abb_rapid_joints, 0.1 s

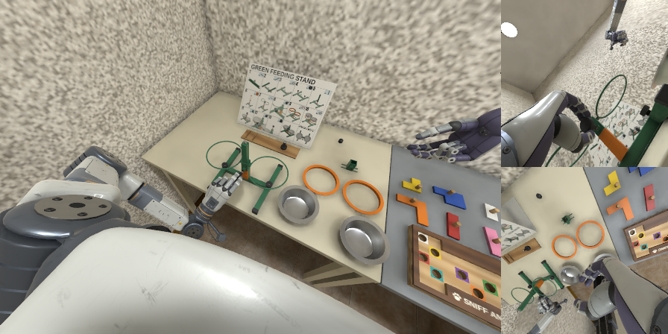R joints 76 47 -55 75 108 -106 103, 560 -224 1186, -32 88 -34, 12 -32 -94, 32, tips 15 23 124, 24 70 126, 7 70 125, -10 40 66, -21 39 60. L joints 39 56 -117 104 -101 -96 115, 406 218 950, 99 -9 -11, -7 39 -92, 25, tips 15 -26 124, 23 -65 125, 6 -66 125, -10 -43 56, -22 -42 51. Torso joints 792. Base. Head 24 54. Camera 117 30 1494, 54 24 -81, 41 -91 0
T_ROB_R: MoveAbsJ [76.0,46.9,-55.3,74.8,107.9,-106.3,103.0], vmax, fine, tool0;
T_ROB_R: g_MoveTo 31.8;
T_ROB_R: Set_thumb [14.6,23.4,124.3];
T_ROB_R: Set_index [24.0,70.3,125.6];
T_ROB_R: Set_middle [6.5,70.1,124.8];
T_ROB_R: Set_ring [-9.8,40.1,65.6];
T_ROB_R: Set_little [-21.4,39.2,59.7];
T_ROB_L: MoveAbsJ [39.0,56.1,-116.6,104.2,-101.4,-95.7,115.2], vmax, fine, tool0;
T_ROB_L: g_MoveTo 24.8;
T_ROB_L: Set_thumb [15.1,-26.0,123.6];
T_ROB_L: Set_index [23.5,-65.1,125.1];
T_ROB_L: Set_middle [5.6,-66.5,124.9];
T_ROB_L: Set_ring [-9.9,-43.2,56.1];
T_ROB_L: Set_little [-21.7,-42.0,50.6];
Set_torso [791.7];
Set_base [0.0,0.0,0.0];
Set_head [24.3,53.7];

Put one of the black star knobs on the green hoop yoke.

T_ROB_R: g_MoveTo 32.1;
T_ROB_R: Set_thumb [14.7,23.5,124.4];
T_ROB_R: Set_index [24.0,70.8,125.6];
T_ROB_R: Set_ring [-9.9,39.9,65.9];
T_ROB_R: Set_little [-21.2,39.3,59.8];
T_ROB_L: MoveAbsJ [38.5,55.5,-116.3,103.8,-101.2,-96.4,114.5], vmax, fine, tool0;
T_ROB_L: g_MoveTo 10.4;
T_ROB_L: Set_thumb [16.5,-41.9,119.0];
T_ROB_L: Set_index [22.5,-58.4,123.2];
T_ROB_L: Set_middle [5.6,-58.6,122.1];
T_ROB_L: Set_ring [-10.1,-42.7,55.7];
T_ROB_L: Set_little [-21.3,-42.0,50.5];
Set_base [0.0,-0.1,0.0];
